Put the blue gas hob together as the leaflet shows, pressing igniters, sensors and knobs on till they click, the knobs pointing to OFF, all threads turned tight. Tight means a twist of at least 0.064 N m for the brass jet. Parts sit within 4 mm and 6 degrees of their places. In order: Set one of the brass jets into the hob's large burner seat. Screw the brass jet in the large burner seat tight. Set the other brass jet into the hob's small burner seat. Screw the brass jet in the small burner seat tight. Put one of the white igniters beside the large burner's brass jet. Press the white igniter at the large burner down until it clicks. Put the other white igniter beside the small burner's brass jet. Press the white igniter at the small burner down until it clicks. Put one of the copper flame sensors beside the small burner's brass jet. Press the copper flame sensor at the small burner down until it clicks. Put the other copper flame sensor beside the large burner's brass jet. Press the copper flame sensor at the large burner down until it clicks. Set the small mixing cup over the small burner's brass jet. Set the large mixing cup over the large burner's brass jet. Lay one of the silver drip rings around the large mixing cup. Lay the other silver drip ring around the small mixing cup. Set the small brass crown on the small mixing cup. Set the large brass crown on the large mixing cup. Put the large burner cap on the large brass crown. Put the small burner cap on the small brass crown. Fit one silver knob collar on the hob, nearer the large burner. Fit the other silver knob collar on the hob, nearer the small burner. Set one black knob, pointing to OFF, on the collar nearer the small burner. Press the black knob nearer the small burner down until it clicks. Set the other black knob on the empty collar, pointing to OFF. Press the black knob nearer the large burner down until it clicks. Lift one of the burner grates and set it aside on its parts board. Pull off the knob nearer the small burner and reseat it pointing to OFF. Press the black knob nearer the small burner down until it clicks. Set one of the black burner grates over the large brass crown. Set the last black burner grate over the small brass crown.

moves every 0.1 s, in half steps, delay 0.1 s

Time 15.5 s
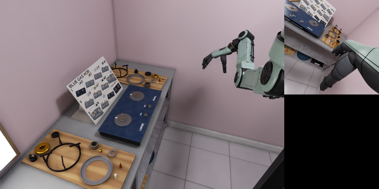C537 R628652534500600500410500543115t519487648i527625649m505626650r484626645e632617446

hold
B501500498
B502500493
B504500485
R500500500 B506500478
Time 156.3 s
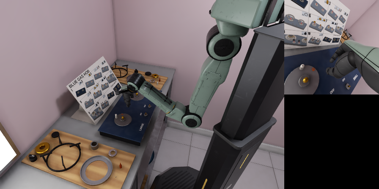C537 R483682479500600500465500594010t519535649i521576650m508552590r487548579e571665430

R554504589
R555504586502504499500
R553506585502504499500
R551506586503504501500
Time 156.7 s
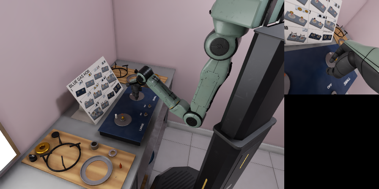C537 R497683501500600499468501595010t519535649i521576650m508552590r487548579e574665432

R554504587
R554506589
R554506587
R554506587
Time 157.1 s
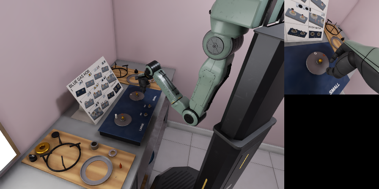C537 R509685521499600499469501595010t519535649i521576650m508552590r487548579e573665436

R554506587
R554504587502500499500
R554504587502498499500
R552504588504496500500
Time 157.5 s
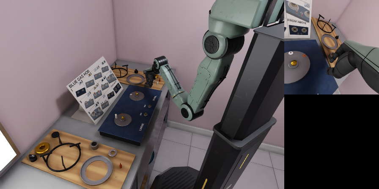C537 R520686538499600499469501595010t519535649i521576650m508552590r487548579e572664443

R554506587504496500500
R554506587504496500500
R552510584504494500500
R549518578504494500500
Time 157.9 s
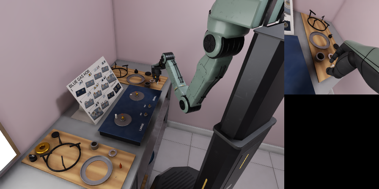C537 R532687558499600501466499594010t519535649i521576650m508552590r487548579e572661454

R536526558
R515534528503500501500
R502530508
R499514498
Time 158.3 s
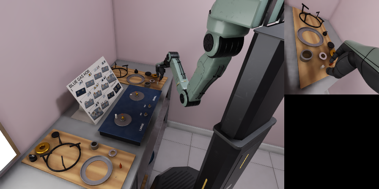C537 R540694571498600502463497593010t519535649i521576650m508552590r487548579e574659462

hold
hold
hold
R493516504
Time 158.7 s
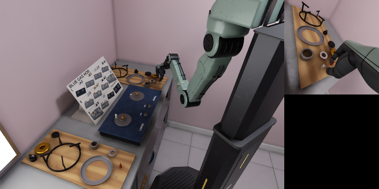C537 R540695571499600503463497593010t519535649i521576650m508552590r487548579e574659461

R488528504502498499500
R489534501
R491534500
R492530498
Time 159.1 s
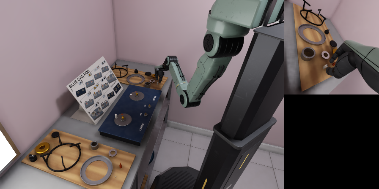C537 R538700571499600504462496593010t519535649i521576650m508552590r487548579e573659461

R494524497
R496516497
hold
hold
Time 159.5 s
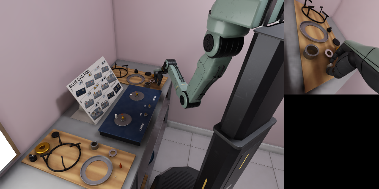C537 R537705571499600504462496593010t519535649i521576650m508552590r487548579e573660460

Rt500501500i500499500
Rt500505500i500496500
hold
Rt500505500i500496500
Rt500504500i500496500
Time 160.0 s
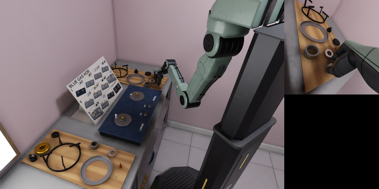C537 R537705571499600504462496593004t519540649i521573650m508552590r487548579e573660459

Rt500502500i500496500
Rt500499500i500496500
Ri500496500
Rt500503499i500499499
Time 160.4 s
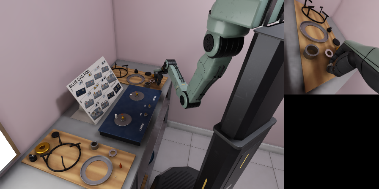C537 R537705571499600504462496593002t519539649i522569650m508552590r487548579e573660459

Rt501509498i501495498m500500498r500500499
Rt502514496i502491496m500499496r500500496
Rt502514496i502489496
Rm500500496r500500496
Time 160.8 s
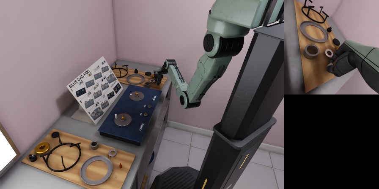C537 R537705571499600504462496593000t519542648i522568650m508552587r487548577e573660459

Rm500500496r500500497
Rm500500496r500500497
Rm500500496r500501497
hold
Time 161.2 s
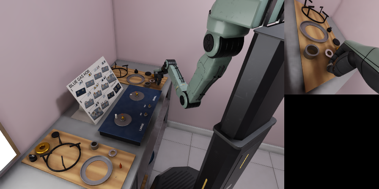C537 R537705571499600504462496593000t519542648i522568649m508552582r487548573e573660459

R500496500m500500496r500501497
R500476500
R495456498m500500497r500501497
R467454486497500499500
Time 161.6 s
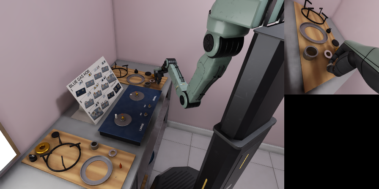C537 R537701571499600504462496593000t519542648i522568649m508552578r486550570e573660460

R437464471495500498500m500501498r500501498
R420472461495500498500
R416480457
R418482449497500499500
